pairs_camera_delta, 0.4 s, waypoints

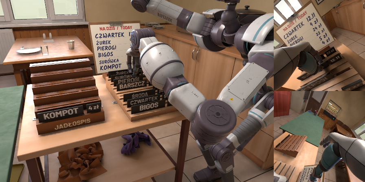R -156 -495 929, -1 91 42, -95 12 -28, 119, tips 21 -14 152, 30 130 154, 6 130 155. L -16 -101 1068, -7 84 54, 40 52 -76, 1, tips 21 -45 153, 33 -67 154, 9 -67 154. Base. Camera 454, 1 -91 -42

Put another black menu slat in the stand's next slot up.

R: position x=+0 y=+0 z=+0 thumb thumb_x=+0 thumb_y=+0 thumb_z=+0 | L: position x=+0 y=-3 z=-2 grip=-1 thumb thumb_x=+3 thumb_y=-23 thumb_z=-9 index index_x=-2 index_y=+10 index_z=-4 middle middle_x=-1 middle_y=+11 middle_z=-6
